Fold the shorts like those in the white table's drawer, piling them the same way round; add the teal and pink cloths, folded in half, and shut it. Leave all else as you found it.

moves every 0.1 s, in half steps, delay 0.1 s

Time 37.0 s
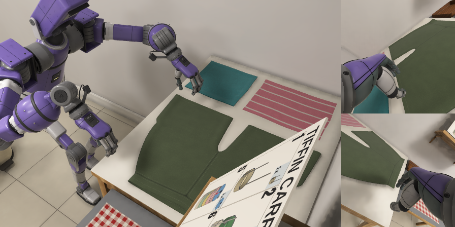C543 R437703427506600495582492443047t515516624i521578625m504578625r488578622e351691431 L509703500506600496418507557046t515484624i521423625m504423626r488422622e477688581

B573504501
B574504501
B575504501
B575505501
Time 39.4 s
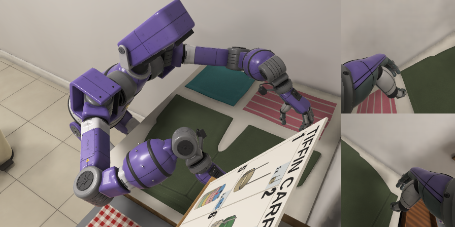C543 R528704373506600496582493444047t515516624i521578625m504578625r488578622e438691378 L600704446506600496418507556046t515484624i521423625m504423626r488422622e563688529

R520534476503500505500t500504500i500497500m500499500 L543532456502502503500
R517532479502500503500t500501500i500499500 L541532460502502503500m500501500r500501500
R515530483502502503500t500504500i500498500 L537530465502502503500
R513530484502502503500t500499500i501500500m500501500r500499500 L533528470502500503500t500499500
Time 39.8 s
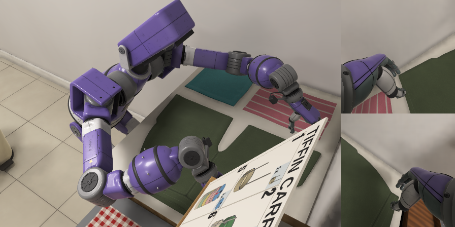C543 R531709369503600498582496443044t515518624i521576625m504578625r488578622e441693378 L606709440503600498418504557045t515483624i521423625m504423626r488422622e562688520

R513528487502500503500i501500500m500499500 L528528474501500502500
R511528488502500503500i499500500 L524528479501500502500m500501500
R508526490i499500500 L521528481i500501500
R506526491m500501500r500499500 L518530483i499500500r500501500
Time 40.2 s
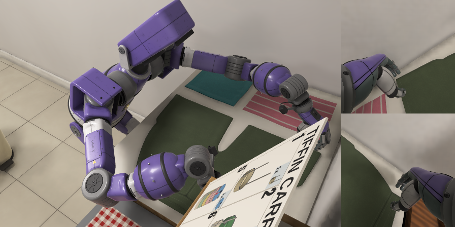C543 R534715366501600499582499443044t515518624i522576625m504577625r488577622e443695379 L613715434500600500418500557044t515483624i521423625m504423626r488423622e560688512

R505526494t500501500m500499500 L514530485i500501500
R504524495t499500500m500501500 L514528488m500501500
R503524498t500505500i500498500m500499500 L512526492t500495500i500503500m500502500
R503522498t500501500i500499500m500499500 L507524495t500499500i500501500m500501500
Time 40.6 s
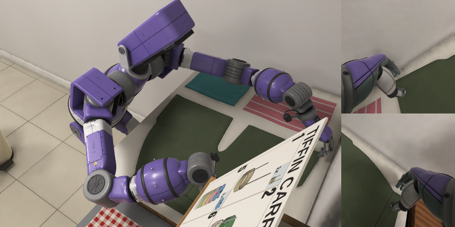C543 R535721364500600500582500443043t515518624i521576625m504576625r488576622e444697380 L617722430500600500418500557043t515483624i521424625m504424626r488424622e558689507

R502520499t500504500i500498500 L503520498
R500516500t500498500i501500500 L502516499m500499500
R500514500 L500512500
R500514500t500498500i500501500 L500512500
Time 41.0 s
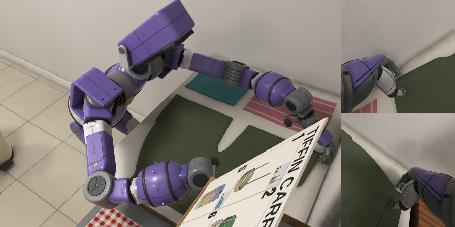C543 R535725364500600500582500443039t515521624i521574625m504575625r488576622e443699380 L618726430500600500418500557041t515481624i521425625m504425626r488424622e557691506

R500512500 L500510500
R500510500 L500508500
R500506500
hold
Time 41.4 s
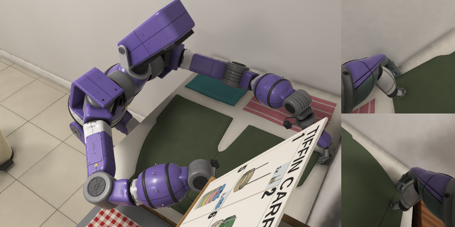C543 R535727364500600500582500443042t515519624i521575625m504575625r488576622e443700380 L618728430500600500418500557041t515481624i521425625m504425626r488424622e557692506

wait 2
Lt499500500
L497500499
hold
Lt500501500
hold
Rt500499500
R500502500 L500502500
R500504500
L500504500
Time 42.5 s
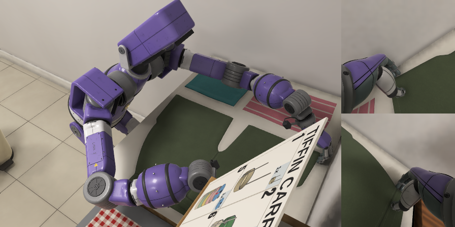C543 R535728364500600500582500443042t515519624i521575625m504575625r488576622e443700380 L617728430500600500418500557041t515481624i521425625m504425626r488424622e557692506

R500506500 L500506500t500501501
R500508500
L500506500
Lt501501500
Rt501499501
Lt501502500
Rt501501500i500498500m500498500r500497500 Lt501499500i500502500m500502500r500502500
R498508501t501508499i500495500r500494500 L498506501t501494499m500502499r500507500
R495508503t501518496i500490498m500495499 L495506503t501487498i500506499m500504499
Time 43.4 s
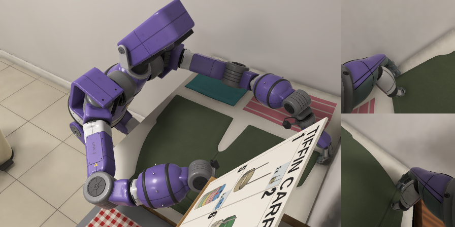C543 R535728364500600500582500443041t515519624i521575625m504575625r488576622e443700380 L617728430500600500418500557040t515481624i521426625m504425626r488424622e557692506

R493506505t503528492i500485496m500492498r500495500 L495506503t502478494i500511497m500506498
R494506502500500500500t503528491i500485496m500491498r500496500 L495506503t503473491i500516496m500509498r500503500
R496504501i500489497m500492498r499495500 L495504503t502478492i500513497m500508498r500503500
R494500502t500508498i499493499r499495500 L496500505i499509498m500507499r500504500
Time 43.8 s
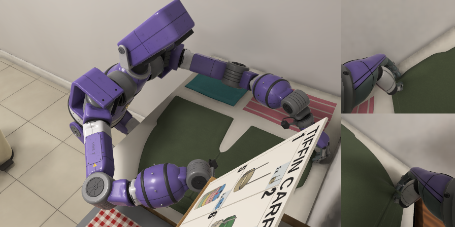C543 R534729365500600500582500443007t517542619i521561622m504567623r488569622e441701380 L616729430500600500418500557011t517461620i521437623m504432624r488431622e558693508

R493500505t500505499m500496500r500495500 L496500505t500493498m500505499r500505500
R495502503t499504499r500496500 L495502503t500494499m500504500r500505500
R495502503t499503499m500496500r500496500 L495502503t500495500i500507499m500504500r500504500
R495502503t500505499i500491498 L495502503t500493498i500509498m500505499r500503500
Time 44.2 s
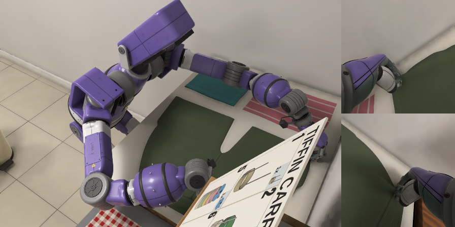C543 R533728365500600500582500443003t517544619i520561624m504563624r487563622e440701380 L615728431500600500418501557002t517455618i520439623m504437623r488437622e558694510

R495502503t500506498m500496499r500498500 Li500510498m500505499r500503500
Rt500510497i500489497m500495499r500498500 L497504502t500491497i500511497m500506499r500503500e503496508
R497504502t501514494i500486495m500493498r500498500e496494498 L498504504
R497502502t501515494 L498504504t501487494i500513495m501507498r500502500
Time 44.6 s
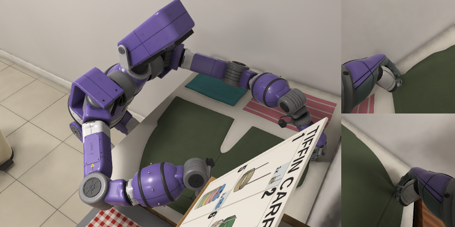C543 R532728366500600500582499443003t517544620i520561624m504562624r487560622e439701380 L614728432501600500418501557001t517455620i520440624m504439624r488441622e559694511

Rt501516493i500484495m501493498r500498500 L497504502t501485493i500515495m501507498r500502500
R497504499t501517492m501492497 Li499514495
Ri499483494r500498500 L498504501i499514495r500502500
Rt500517492r500498500 Lt500486494
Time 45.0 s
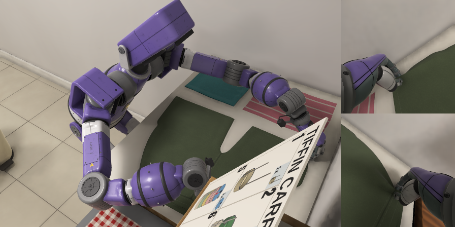C543 R532728366500600500582500443002t518544620i522561625m504561625r487558622e439700379 L614728432501600499418501557000t518455620i521440625m504441624r488443622e559694512

Rt500516493i498484494 Lt500488496i500512496
Rt500517492m500492497 Lt500486494i500514495m500507498r500501500
R500504500t500518492i499483494 Lt501482492i499517494m500508497
Ri499482493m500491497 Lt500482491i499518493m500509497r500502500
R498504501t501519491r500499500 Lt500481491
Ri499481493 Lt501481490
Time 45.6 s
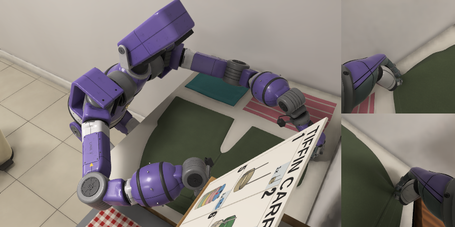C543 R532728366500600500582499443001t518544621i521561625m504560625r487556622e438700379 L613728432500600499418501557000t518455621i521440625m504442625r488445622e559694512

Rm501491496r500498500 Lt500480490i498519492m501508496
Rt501520491 L498504501r500501500
hold
Rt500520490
Rt500520490i498480492m500490496
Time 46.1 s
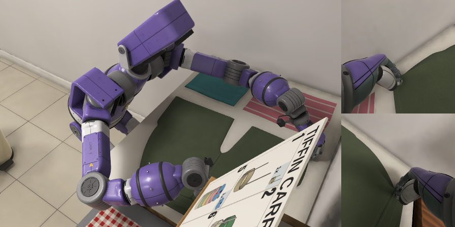C543 R531728367500600500582499443001t518544621i521561626m503559625r487554622e438700379 L613728432500600500418501557000t518454621i521440625m504443625r488447622e559694512

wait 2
R501500502t501521490 L500494500
R501492502r500499500 L498482501
R499486503 L496472501
R497482502i500479492 L494468502
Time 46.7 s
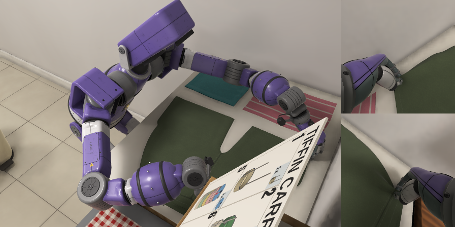C543 R531727367500600500582500443001t518544621i520561626m503559625r487554622e439699379 L613727432500600500418500557000t518454621i521440625m504443624r488447622e559693512

R497482502 L492466503
R497482502m502490496 L492464503
R497482502r500499500 L491464504
R495480503499500498500t501522489 L489462505
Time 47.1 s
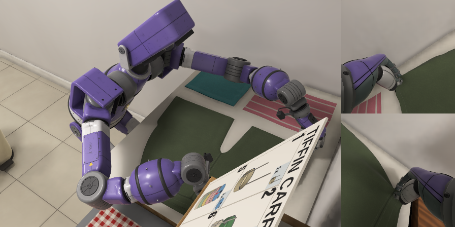C543 R531724367500600500582500443001t518544622i521561626m503559626r487553622e439698379 L612720433500600500418500557000t518454621i521440625m504443624r488447622e560691513

R495480503 L488462508499500498500
R493480505499500498500 L487460509
R492478506499500498500 L485458510499500498500
R492478506m500489495 L485456510499500498500
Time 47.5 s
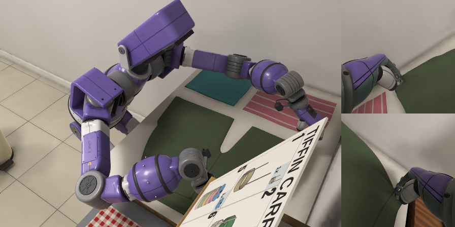C543 R530720368501600499582499443001t519544622i521561626m505559626r487552622e438697379 L609712434501600499418501557000t518454621i521440625m504443624r488447622e560688515

R491476504499500498500 L484454511499500498500
R492478506499500498500 L482456512499500498500
R493486505 L488472508
hold
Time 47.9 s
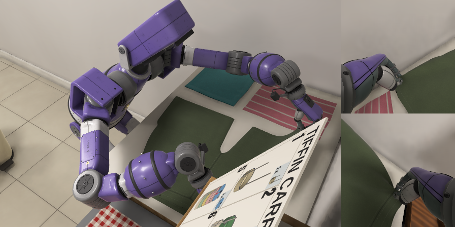C543 R528715369503600498582497443000t519544622i521561626m504559626r487552622e437695378 L605702437503600498418504557000t518454621i521440626m504443624r488447622e561685517

L500500500
hold
hold
hold
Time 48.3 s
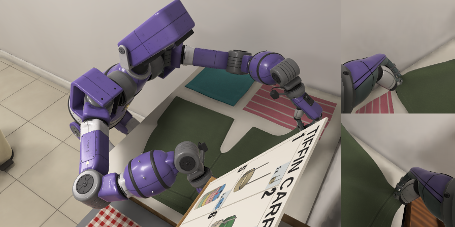C543 R528715369503600498582497443000t519544622i521561626m504559626r487552622e437695378 L605701437503600498418503557000t518454621i521440626m504443624r488447622e561684517

R493488505499500498500 L487478509498500497500e504490517
R487478509498500497500 L471456518497500495500e505486525
R482470512497500495500 L462444526495500493500e506482530
R481472511497502495500 L462450526497500495500
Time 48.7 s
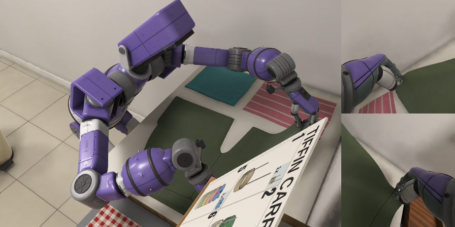C543 R527712370504600497582496443000t519544622i521561626m504559626r487552622e435694378 L603697439505600497418506557000t518454621i521440626m504443624r488447622e562683520

R481474511498500497500 L462454526497500495500
R480478514498500497500 L461456524497500495500
R480478514498500497500 L459458525497500495500
R479480515498500497500i499479491 L459462528497500495500
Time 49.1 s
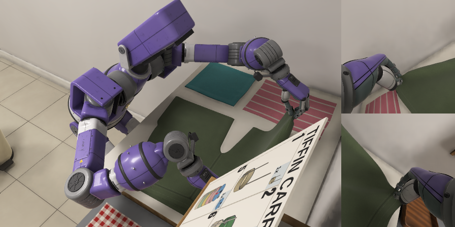C543 R522706373507600495582491443000t519544622i521561626m504559626r487552622e432693378 L594686444510599493418512557000t518454621i521440626m504443624r488447622e563680525

R479482515498500497500 L457466529497500495500
R477482516498500497500 L455466531497500495500
R475482517497500495500 L451466531497500495500
R474482515 L451468534497500495500e501486526
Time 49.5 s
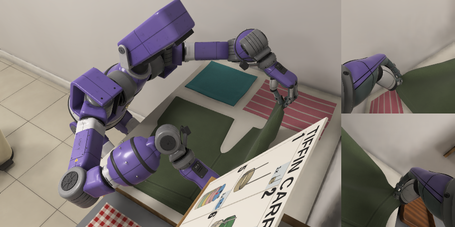C543 R518703376510599493581488443000t519544622i522561626m504559626r487552622e428691378 L585679450514599490419517556000t518454621i521440626m504443624r488447622e563679530

R475486517498500497500e474488501 L451472531497502495500e501480530
R475486517498500497500 L452476533497500495500e498470536
R475490517498500497500 L452482533497500495500e497474538
R475494517498500497500 L452488533497500495500e497480538
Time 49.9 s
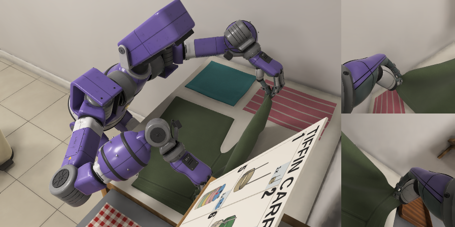C543 R513699380513599491581484443000t519544622i522561626m504559626r487552622e422689378 L575673457518597487420522556000t518454621i521440626m504443624r488447622e563675536

R477496516498500497500 L455494531497500495500e495478535
R479498515 L456498528498500497500m500508497e494476538
R477498516499500498500 L456500528498500497500e492474537
R477498516499500498500 L459500528498500497500e493480532
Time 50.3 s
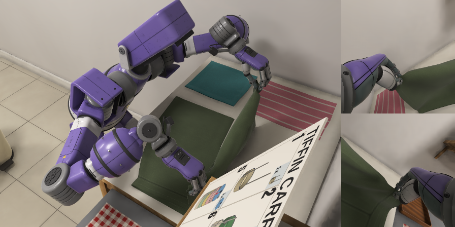C543 R508699383515598489581482444000t519544622i522561626m504559626r487552622e417688378 L565672463522596485421527555000t518454621i521440626m504443625r488447622e562670544

R479498515498500497500 L459500528498500497500t501480490e492480527
R480500514 L460500527498500497500i499520492e490478528
R480500514499500498500 L459500525497500495500e491480526
R479500515499500498500 L462502526497500495500r500501500e489480522
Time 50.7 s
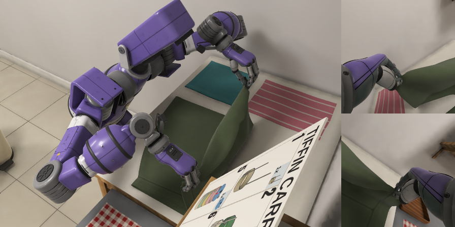C543 R504699386517598488580479444000t519544622i522561626m504559626r487552622e412686379 L557672469525595483422531554000t518454621i520440626m503444625r488447622e560665550

R479498515 L462500526498500497500e491480526
R481500511499500498500 L465500524498500497500e491482518
R488500508 L479500515
L492500506
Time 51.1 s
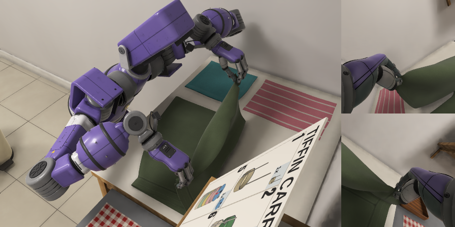C543 R500699389518597487580478444000t519544622i522561626m504559626r487552622e407685381 L549673474528594480423535554000t518454621i520440626m503444625r488448622e558662555

L500500500
hold
hold
hold
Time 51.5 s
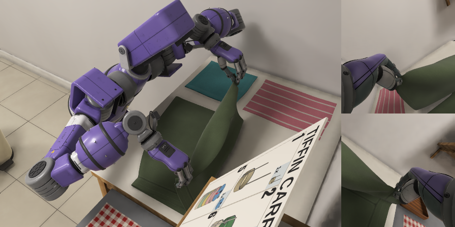C543 R500698389518597487580478444000t519544622i522561626m504559626r487552622e406685381 L549673474528594481423534554000t518454621i520440626m503444625r488448622e558661555

hold
hold
hold
hold
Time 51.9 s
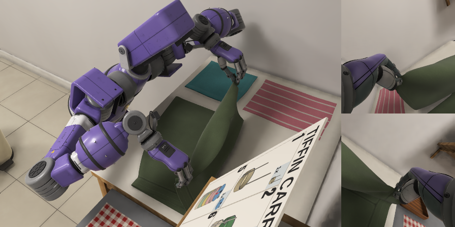C543 R500698389518598487580478444000t519544622i522561626m504559626r487552622e406685381 L549673474528594481423534554000t518454621i520440626m503444625r488448622e558661555

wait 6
R501498497 L502498499 B499500500
R502498496 L503498498 B498500500
R505498497 L503500498 B497500500
R505500497 L505500497 B496500500
R507500495 L507500495 B496500500
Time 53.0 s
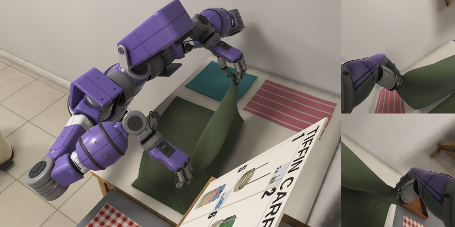C543 R500698389518598487580478444000t519544622i522561626m504559626r487552622e406685381 L549673474528594481423534554000t518454621i520440626m503444625r488448622e557661555

R508500494 L508500494 B495500500
R510500493 L510500493 B494500500
R512500492 L512500492 B493500500
R512500492499500498500 L512498492 B492500500
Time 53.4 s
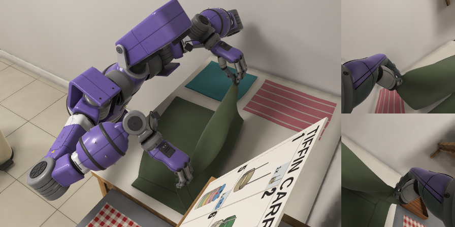C543 R500698389518598487580478444000t519544622i522561626m504559626r487552622e406686382 L549673474528594481423534554000t518454621i520440626m503444625r488448622e556662556

R513500491 L513500491 B492500500
R515500490 L513500491 B491500500
R516498489 L515500490 B490500500
R518500488 L518498488 B489500500
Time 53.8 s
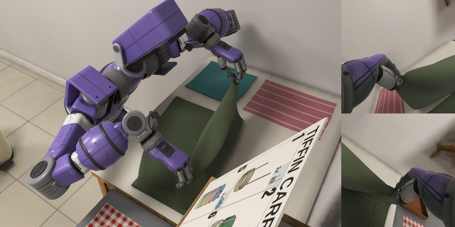C543 R500698389519597487580477444000t519544622i522561626m504559626r487552622e406687383 L549673474528594481423534554000t518454621i520440626m503444625r488448622e554663557

R516500489 L516498489 B489500500
R520500486 L520500486 B488500500
R521500485 L520500486 B488500500
R521500485 L521500485 B487500500
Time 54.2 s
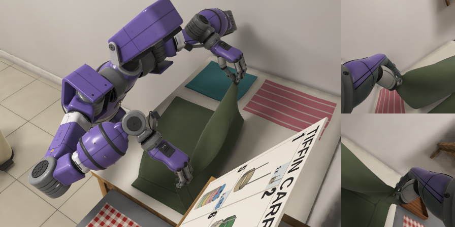C543 R500698389519597487580477444000t519544622i522561626m504559626r487552622e406688385 L549673474528594481423534554000t518454621i520440626m503444625r488448622e550664559

R521500485 L523500487 B487500499
R523498484 L524500486 B486500499
R525500483 L525500483 B485500500
R525500483 L523498484e500496493 B485500500
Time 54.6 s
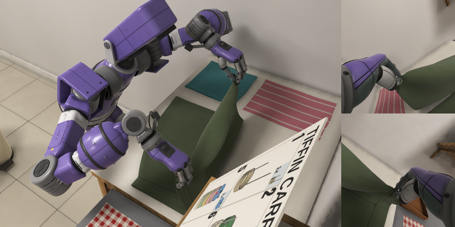C543 R500698388519597487580477444000t519544622i522561626m504559626r487552622e406690387 L549673474528594481423534554000t518454621i520440626m503444625r488448622e547665560

R525500483 L523500484 B484500500
R526500482 L526500482 B484501500
R527500484 L526500482 B483501500
R529498482 L529498482 B483500500
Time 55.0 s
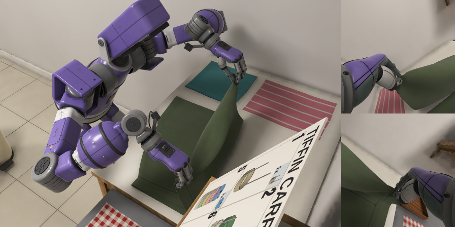C543 R500698389518597487580477444000t519544622i522561626m504559626r487552622e406691391 L549672474528594481423534554000t518454621i520440626m503444625r488448622e542665562

R528498481 L529500482 B483500500
R529500478 L527500479 B482500500
R530500480 L528500481 B482500500
R529500482 L531500481 B482500500
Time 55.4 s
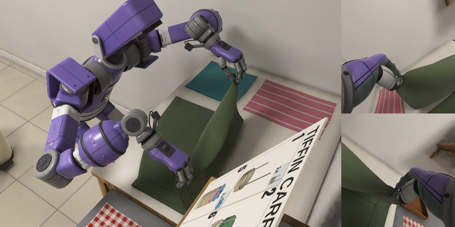C543 R500698389519597487580477444000t519544622i522561626m504559626r487552622e406692395 L549673474528594481423534554000t518454621i520440626m503444625r488448622e536666564

R528500481 L530498480 B482500500
R531500478 L530500480 B482500499
R532498480e524494500 L531500481 B482500500
R528498481 L529498482e500494486 B482500500
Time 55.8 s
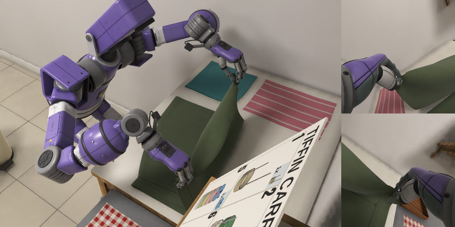C543 R500698389518597487580477444000t519544622i522561626m504559626r487552622e405692399 L549672474528594481423534554000t518454621i520440626m503444625r488448622e531667565

R530502480 L530500480 B481500500
R530500480 L530498480 B481500499
R528500481 L528500481 B482500500
R530500480 L530500480 B482500500
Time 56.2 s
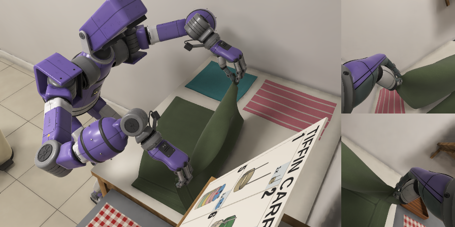C543 R499698389518597487580477444000t519544622i522561626m504559626r487552622e404691404 L549672475528594481423534554000t518454621i520440626m503444625r488448622e525666566

R532500480 L530502480 B482500500
R528498481 L529500482 B482500500
R528498481 L529500482 B482500500
R528500481 L526498482 B483500500
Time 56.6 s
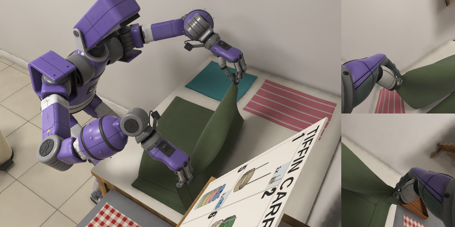C543 R500698389518597487580478444000t519544622i522561626m504559626r487552622e404691409 L549673475528594481423534554000t518454621i520440626m503444625r488448622e519667567

R529500482 L526500482 B483501500
R527500483 L526500482 B484501500
R526500482 L529500482 B484500500
R526500482 L525498483499498498500 B484500500
